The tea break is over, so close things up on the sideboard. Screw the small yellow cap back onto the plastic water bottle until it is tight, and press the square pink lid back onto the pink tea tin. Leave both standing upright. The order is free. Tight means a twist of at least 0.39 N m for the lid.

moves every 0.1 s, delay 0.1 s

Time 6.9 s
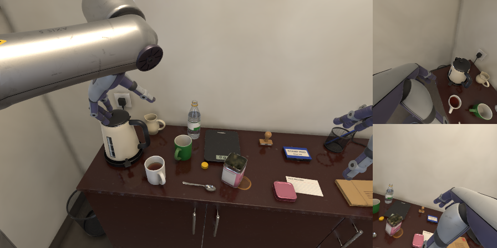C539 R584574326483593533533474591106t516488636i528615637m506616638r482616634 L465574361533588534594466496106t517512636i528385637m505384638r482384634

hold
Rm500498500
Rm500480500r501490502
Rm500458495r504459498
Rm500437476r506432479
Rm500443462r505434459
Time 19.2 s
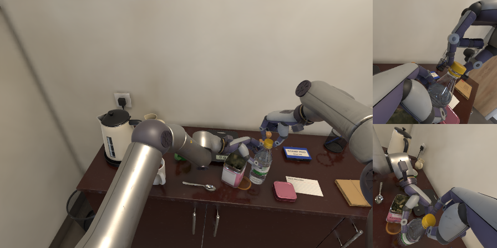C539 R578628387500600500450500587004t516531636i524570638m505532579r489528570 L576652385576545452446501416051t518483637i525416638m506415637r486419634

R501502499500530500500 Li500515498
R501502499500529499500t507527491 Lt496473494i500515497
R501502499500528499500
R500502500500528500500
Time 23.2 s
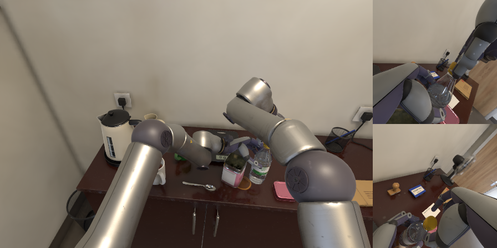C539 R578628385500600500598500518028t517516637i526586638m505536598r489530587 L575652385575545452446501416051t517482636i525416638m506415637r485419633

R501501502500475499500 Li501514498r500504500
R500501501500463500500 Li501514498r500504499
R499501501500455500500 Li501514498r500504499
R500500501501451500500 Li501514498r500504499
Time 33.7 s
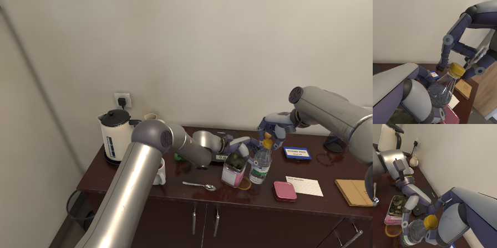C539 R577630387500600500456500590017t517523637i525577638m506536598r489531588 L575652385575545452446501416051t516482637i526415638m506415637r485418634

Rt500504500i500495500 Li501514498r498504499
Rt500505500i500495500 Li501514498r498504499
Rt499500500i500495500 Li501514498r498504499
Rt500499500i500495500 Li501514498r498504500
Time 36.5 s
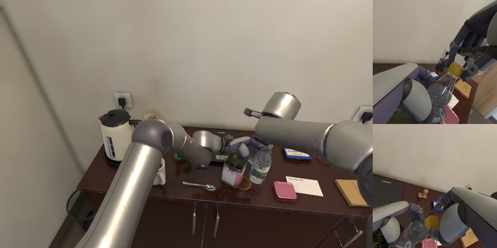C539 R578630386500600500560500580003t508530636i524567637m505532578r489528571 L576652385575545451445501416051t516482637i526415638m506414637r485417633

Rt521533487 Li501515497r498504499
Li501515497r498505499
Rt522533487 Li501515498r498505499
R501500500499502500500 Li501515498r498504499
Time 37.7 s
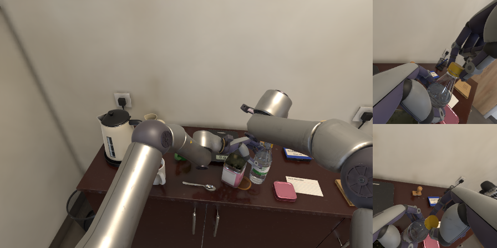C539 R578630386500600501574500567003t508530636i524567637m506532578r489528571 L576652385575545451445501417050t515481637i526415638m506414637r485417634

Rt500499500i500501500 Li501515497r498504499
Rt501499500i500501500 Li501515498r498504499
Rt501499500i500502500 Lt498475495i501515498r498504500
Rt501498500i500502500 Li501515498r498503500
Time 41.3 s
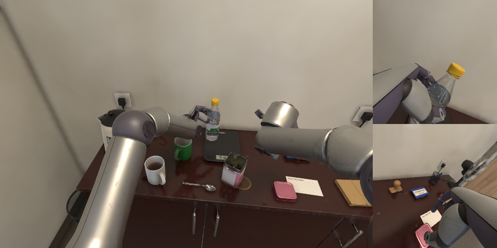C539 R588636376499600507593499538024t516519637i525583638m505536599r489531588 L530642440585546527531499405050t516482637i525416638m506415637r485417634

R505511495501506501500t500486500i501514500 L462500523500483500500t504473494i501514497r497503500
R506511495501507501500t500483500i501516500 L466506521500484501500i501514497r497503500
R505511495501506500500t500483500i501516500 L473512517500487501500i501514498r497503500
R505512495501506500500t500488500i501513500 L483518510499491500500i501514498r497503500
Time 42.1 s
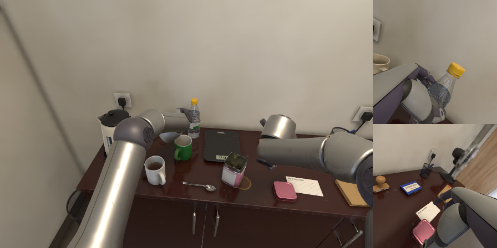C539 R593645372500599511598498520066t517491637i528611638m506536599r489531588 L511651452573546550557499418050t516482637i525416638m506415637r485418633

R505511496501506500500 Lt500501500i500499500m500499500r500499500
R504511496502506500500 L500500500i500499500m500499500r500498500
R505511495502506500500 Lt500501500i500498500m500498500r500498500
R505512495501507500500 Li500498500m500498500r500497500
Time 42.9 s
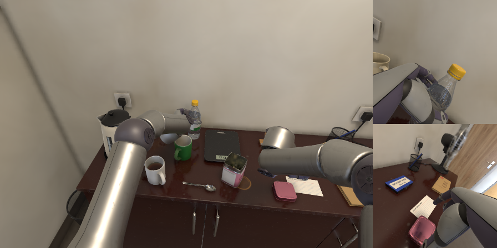C539 R597656369500599515600499501066t517491637i528611638m506536599r489531588 L511652452573546551557499418073t517493637i527404638m506404638r484406634

R503512497501506501500 L499499499t500502500i500498500
R503511497501504501500 L493493495t500499500
R503511498501503500500 L486486490
R502510499 L481477485t500499500
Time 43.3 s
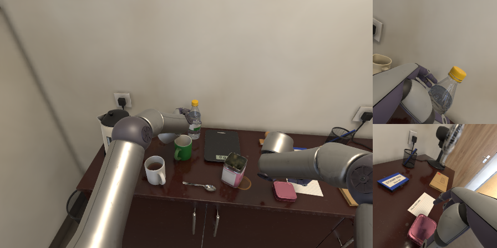C539 R599661368501599516600500493066t517491637i528611638m505536599r489531588 L509650451573546551557499418081t517498637i527400638m505400638r484400634

R501510499500502500500 L480472483
L487480488
R500502500
hold
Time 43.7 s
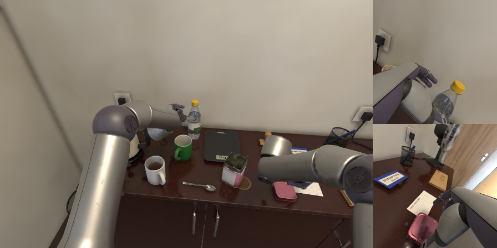C539 R599664367501599516600500491066t517491637i528611638m505536599r489531588 L502641445573546551557499418080t517497637i527400638m505400638r484400634

hold
R501504499500501500500 L493482490
R501508499500502500500 L488463480
R501508499 L488453477
R501507500 L492456478
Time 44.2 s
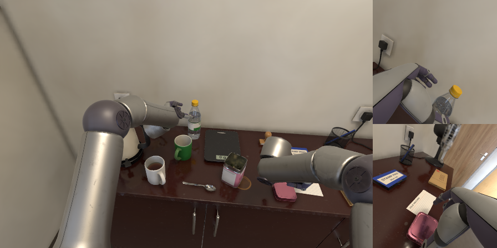C539 R599665367502599516599500490066t517491637i528611638m506536599r489531588 L500636442573546551558499418080t517497637i527400638m506400638r484400634

R500505500 L494459480
R500506500 L496467484
R500506500 L497476489
R500505500 L498484493
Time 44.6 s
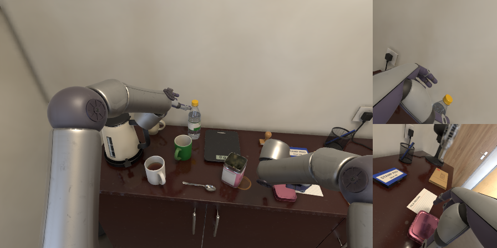C539 R599668367502599516599500489066t517491637i528611638m506536599r489531588 L497616432573546551558499418080t517497637i527400638m505400638r484400634

R500503500 L499491496
hold
hold
hold
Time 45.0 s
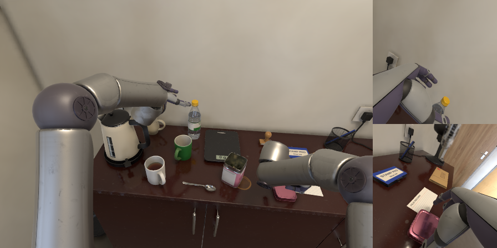C539 R599670367502599516599500489066t517491637i528611638m505536599r489531588 L496611430573546550557499418080t517497637i527400638m506400638r484400634

R500503500501500500500
R500507499501499500500
R500511499
R500513499t500503500i500497500
R500513500501499500500t500505500i500495500
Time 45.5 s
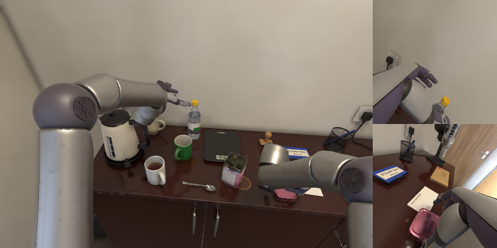C539 R600672367502599517599500490066t517491637i528611638m506536599r489531588 L496611430573546550557499418080t517497637i527400638m506400638r484400634

R500511500t500505500i500495500
R501509500t500504501i500496501m500500499r500500499
R501506500t500513501i499487501m500499496r500499496
R500503500t500503500i500497500m500501500r500500499
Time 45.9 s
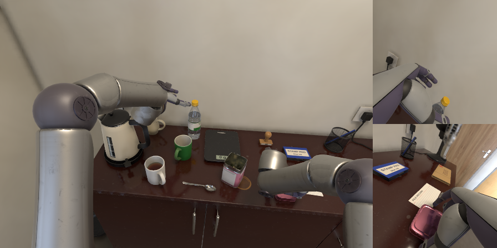C539 R600677367501598518600500491057t517497637i527605639m505536598r489531588 L496611430573546550557499418080t517497637i527400638m506400638r484400634

Rt500507500i500493500m500499498r500499498
Rt500493499i501507499m500501502r500501502
Rt499496499i500504499
Rt500509500i499490500m500500499r500500501
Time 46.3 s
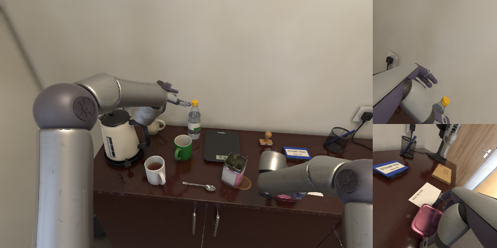C539 R600678367501598518600500490049t517502638i527600639m505536597r489530586 L496611430573546550557499418080t517497637i527400638m506400638r484400634

Rt501526500i498474500m500498495r500499495
Rt500499500i500501500m500500501r500500501
Rt501509500i500492500m500500501r500500501
Rt502522499i498478498m500499497r500499497
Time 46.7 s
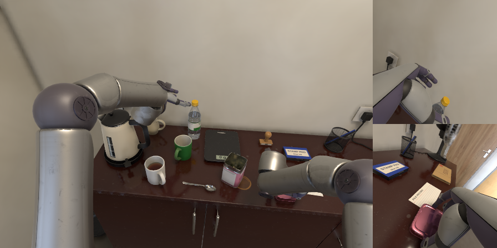C539 R600678367501598518600500490046t516504637i527598639m505535595r489530585 L496611430573546550557499418080t517497637i527400638m505400638r484400634

Rt502534497i497466496m500498495
Rm500498495r500499495
Rt504534496i497466495m500498495r500499495
Rm500498495r500499495
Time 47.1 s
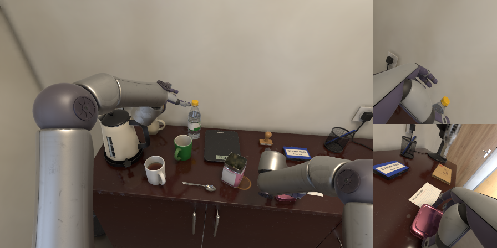C539 R600678367501598518600500490043t514505637i527596639m505534592r489529582 L496611430573546550557499418080t517497637i527400638m506400638r484400634

Rt506534496m500499495r500499495
R500498500t506533496m500499495r500499495
R500489500m500499495r500500495
R499478500m500499495r500500495
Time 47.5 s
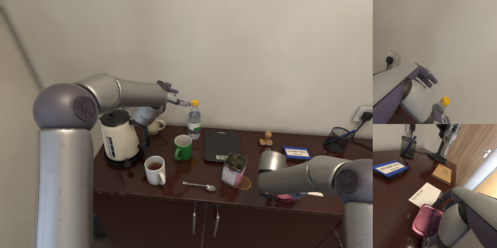C539 R600678367501598518600500490042t514506637i527596639m506532585r489528575 L496611430573546550557499418080t517497637i527400638m505400638r484400634

R497470501499497500500
R494467502499492500500t506533497m500501497
R491469503500487500500
R490472503500484499500
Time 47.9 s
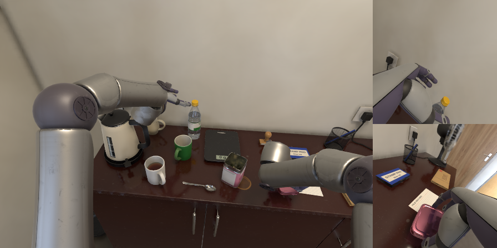C539 R599668367501598517600500494042t515506637i527596639m505531581r489528571 L496611430573546550557499418080t517497637i527400638m505400638r484400634

R487475504500482500500
R485476506500481500500
R484478506500482500500
R482480506500482500500
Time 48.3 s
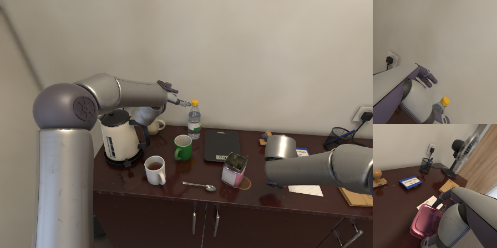C539 R593656369497598517598500519042t516505637i527596639m506532579r489528571 L496611430573546550557499418080t517497637i527400638m505400638r484400634

R481481507500482500500
R479484508500481500500
R477487509500481500500
R475491509500482500500
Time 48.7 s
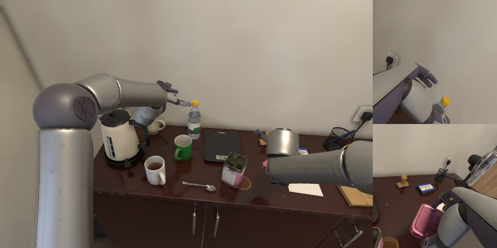C539 R584647372492599515588499548042t516505637i527596639m505532579r489528571 L496611430573546550557499418080t517497637i527400638m505400638r484400634

R474495510500482500500
R474499510500482500500
R476501509500483500500
R479503507500485501500
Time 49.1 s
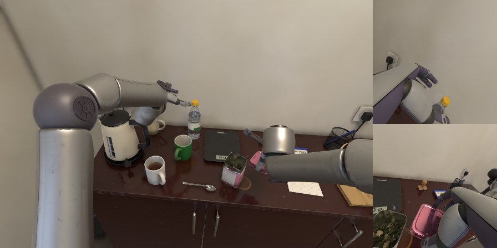C539 R573644376489599512571499570042t516505637i527596639m505532579r489528571 L496611430573546550557499418080t517497637i527400638m505400638r484400634

R484503506500489501500
R489502505500492500500
R494501502
hold
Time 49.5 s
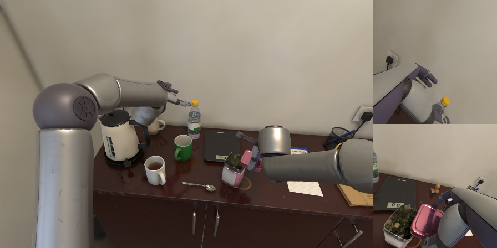C539 R565645379487599510557500582042t516505637i527596639m506532579r489528571 L496611430573546550557499418080t517497637i527400638m506400638r484400634

hold
hold
R496501503500501503500
R492502506499502506500
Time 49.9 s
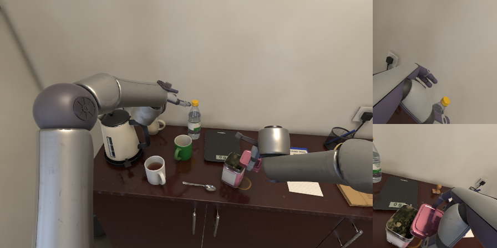C539 R564645379486599510557500582042t516505637i527596639m505532579r489528571 L496611430573546550557499418080t517497637i527400638m505400638r484400634

R487503508499503509500
R485503509498504510500
R486504508498504509500
R487504507498503508500
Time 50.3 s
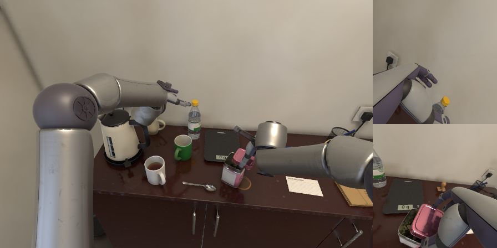C539 R558647382473596508560510579042t516505637i527596639m506532579r489528571 L496611430573546550557499418080t517497637i527400638m506400638r484400634

R490502506499503506500
R493502504499502504500
R497503502
R498505500500500501500
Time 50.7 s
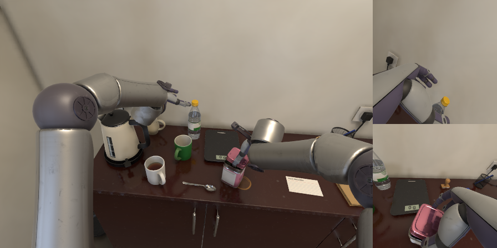C539 R554648384466594507562516577042t516505637i527596639m506532579r489528571 L496611430573546550557499418080t517497637i527400638m505400638r484400634

R498505498
R497502497
R497500499
R496500501500500499500
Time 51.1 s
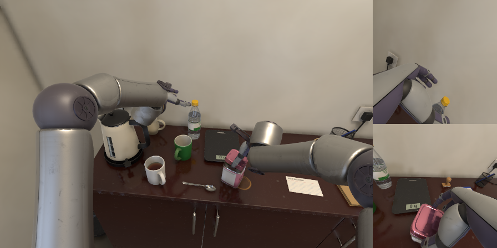C539 R553649383466594507562517577042t516505637i527596639m506532579r489528571 L496611430573546550557499418080t517497637i527400638m505400638r484400634

R496502501500500494500
R495504500502500489500
R496506500503500486500
R497506500502500486500
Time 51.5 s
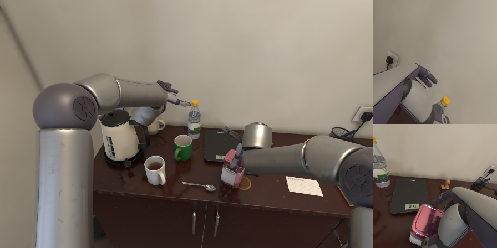C539 R552651384476597509563508577042t516505637i527596639m505532579r489528571 L496611430573546550557499418080t517497637i527400638m505400638r484400634

R498503500502500491500
hold
R500501500
hold
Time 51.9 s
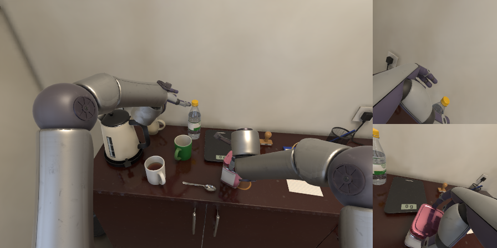C539 R551652384487599511564499577042t516505637i527596639m505532579r489528571 L496611430573546550557499418080t517497637i527400638m506400638r484400634

R500500500
hold
R500501500
R500504500
R500507500
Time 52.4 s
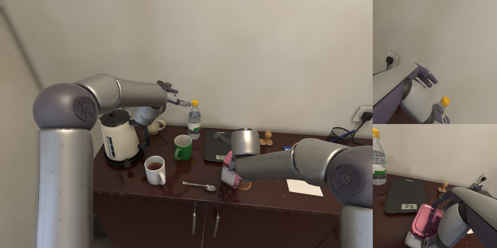C539 R551652384487598511563499577042t516505637i527596639m505532579r489528571 L496611430573546550557499418080t517497637i527400638m506400638r484400634

R500507500
R500507500
R500510500
R500512500
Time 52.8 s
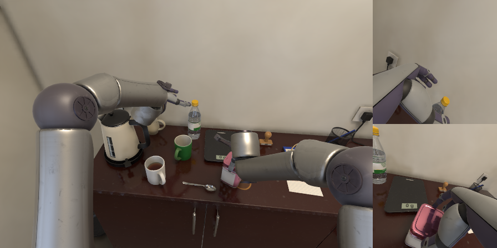C539 R551654384487598512563499577042t516505637i527596639m506532579r489528571 L496611430573546550557499418080t517497637i527400638m506400638r484400634

R500513499
R500514499t502534496m500500499
R500515499
R499516499
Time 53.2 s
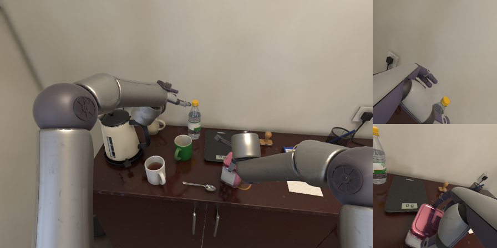C539 R552654384486598512563499577043t516505637i527595639m505532579r489528571 L496611430573546550557499418080t517497637i527400638m505400638r484400634

R499516499
hold
hold
R500500500
R499500499t502526499i498476498
